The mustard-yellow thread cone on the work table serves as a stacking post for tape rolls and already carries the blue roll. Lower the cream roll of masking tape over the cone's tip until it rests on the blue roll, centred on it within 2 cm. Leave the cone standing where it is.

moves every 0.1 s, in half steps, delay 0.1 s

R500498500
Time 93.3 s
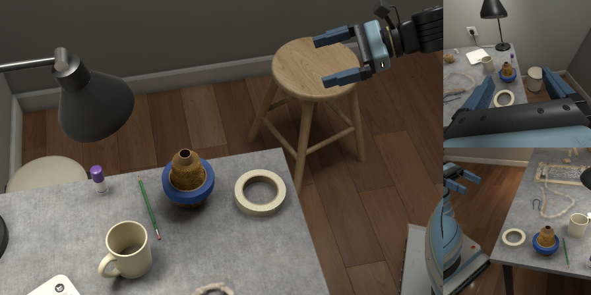C551 R543717480405531495490485598094e670635425

R495506495500502498500
R484518487499502496500
R472536480498504490500
R463554474494510483500
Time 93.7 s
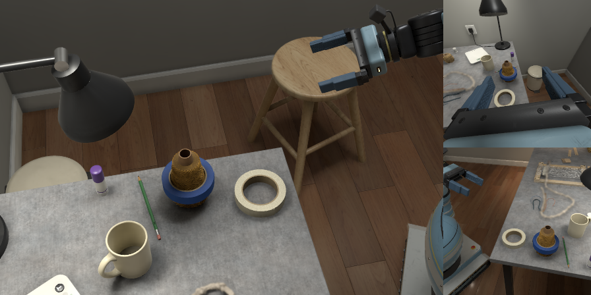C551 R541720479406534496491486599094e669635426

R458568471493514479500
R458578473494516475489
R464580478493516471500
R467578484491516471485
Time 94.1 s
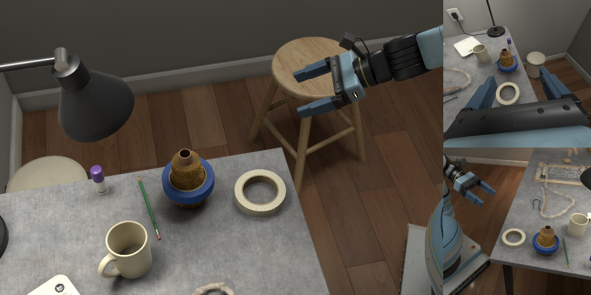C551 R532735473413549504499492600083e661637428

R472576488491516471500
R475578490493516471482e450520529
R478570493494516475500e452520531
R483556498493512481500e457518517
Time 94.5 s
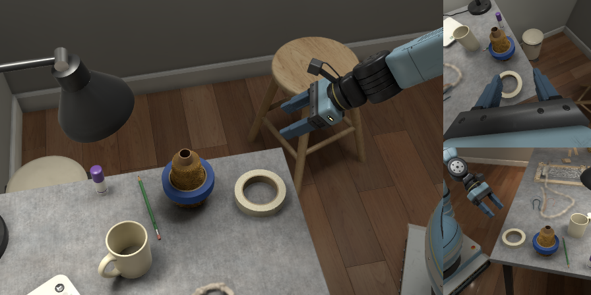C551 R526753470426567510510497599057e649641432

R486546495496510484500e456516497
R487548497496510483490e447516478
R485562498493510481500e427524465
R482580501492512477500e409536457
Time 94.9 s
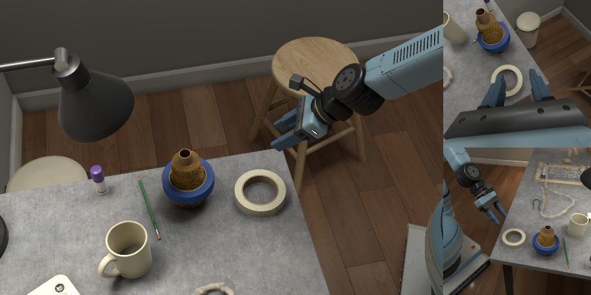C551 R523764469436576512518499598046e639644433

R479586499495512479500e410542469
R482582502497510486500e423542489
R484570504498506492500e442536508
R488552503e465526523
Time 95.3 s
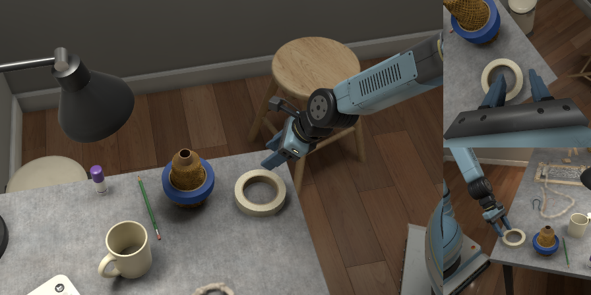C551 R519782470447584513525500597046e621653427

R493528504
hold
R500498500
hold
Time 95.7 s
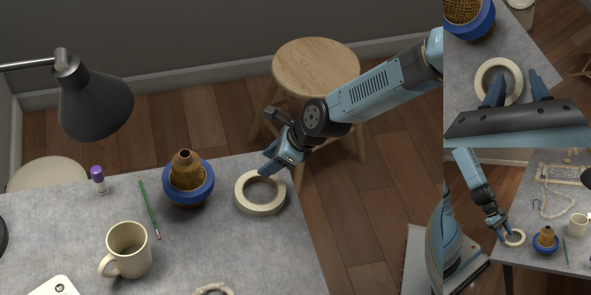C551 R517788470448584514525500597046e616657430

hold
hold
hold
R500496500
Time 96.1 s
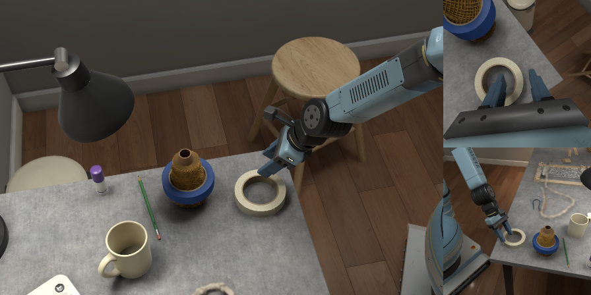C551 R517788470448584514525500597046e616656430

hold
R500496500
hold
hold
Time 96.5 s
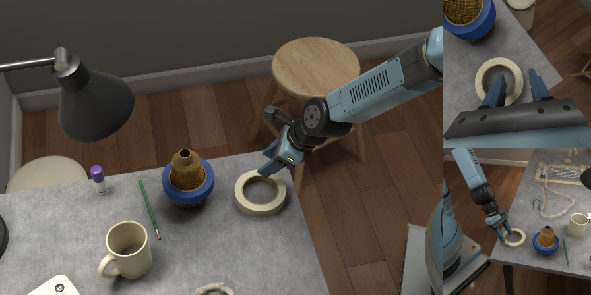C551 R517787470448584514525500597046e616656430

R497510503
R495524503
R493530504
R492528502
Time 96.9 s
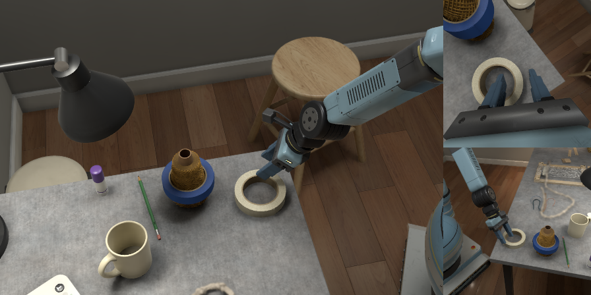C551 R517791470448584514525500597046e615658432

R495524503
R497516503
R498508500
hold
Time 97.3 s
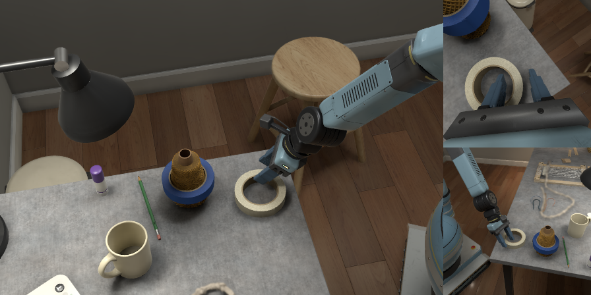C551 R515796471448584514525500597046e613661438

hold
hold
R500498502500500500460
R500498502500500500460
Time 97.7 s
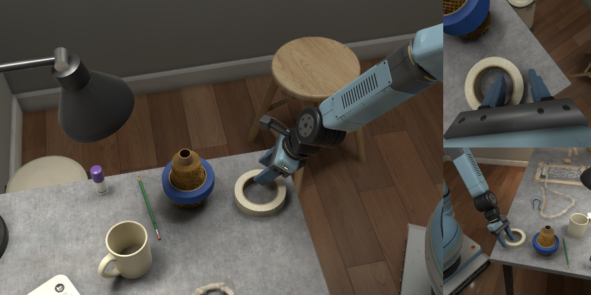C551 R515796471448584514525500597046e613661439

R500498500500500500460
R500496500500500500460
R500498500500500500467
R500498500
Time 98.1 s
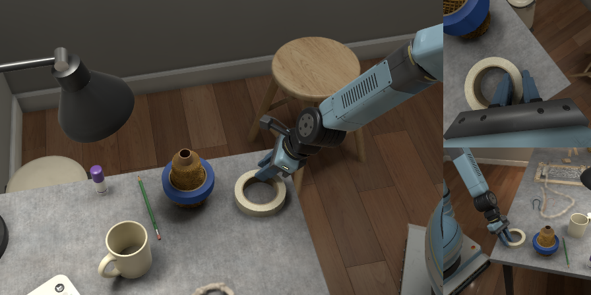C551 R515796471448584514525500597019e613661438

hold
hold
R500496500
R500484502
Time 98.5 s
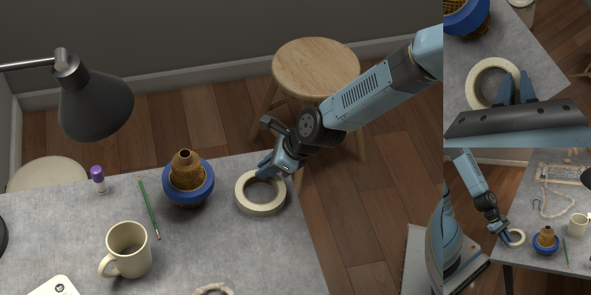C551 R515796471448584514525500597016e613661439

R500468500
R500448500
R498432500
R494414500
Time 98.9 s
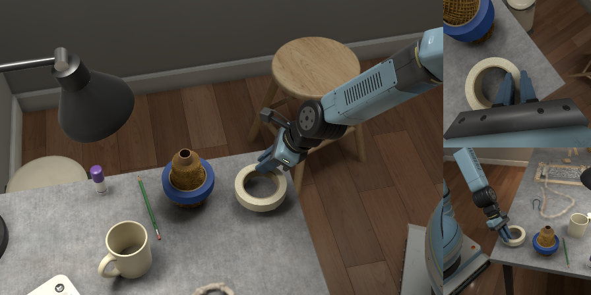C551 R515788471448584514525500597016e614658431

R485404500
R478400502500498500500e520482448
R468406502e513490464
R454412505
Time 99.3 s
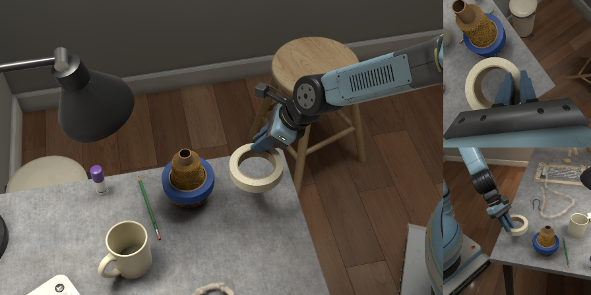C551 R512768471448584513524500597016e618654417

R443424502500498500500
R445444504
R455462503
R473480501
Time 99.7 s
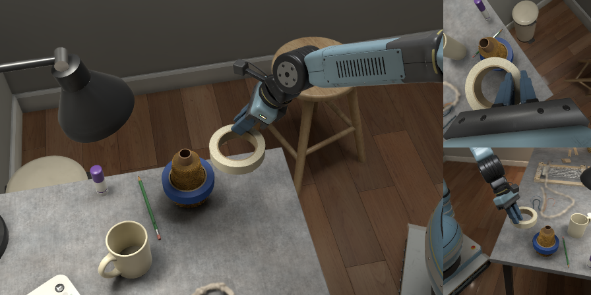C551 R500754471448584513523500597016e616655411

hold
hold
R500498502
hold
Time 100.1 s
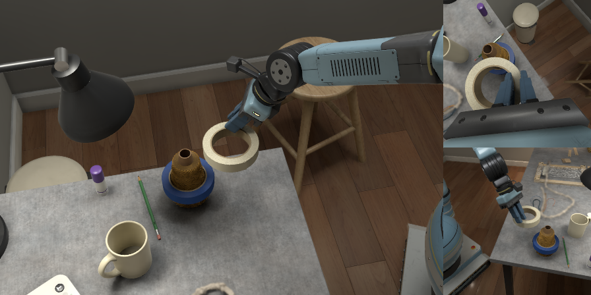C551 R498753471448584513524500597016e615656411

hold
R480498501
R456498505
R434500506500498502500
